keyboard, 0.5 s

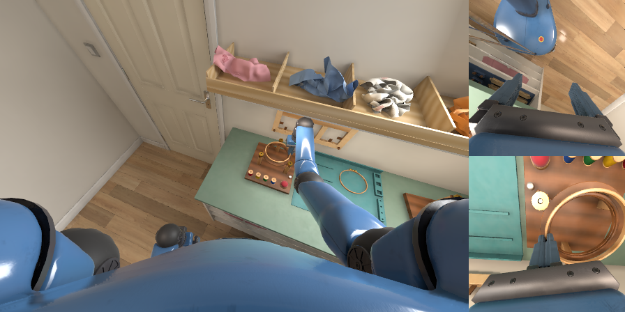R 333 762 528, 0 100 0, -99 0 12, 5. L -212 789 60, 0 100 0, -100 0 0, 94. Base. Camera 1735, 0 84 55, 100 0 0

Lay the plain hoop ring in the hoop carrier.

R> f9 x4
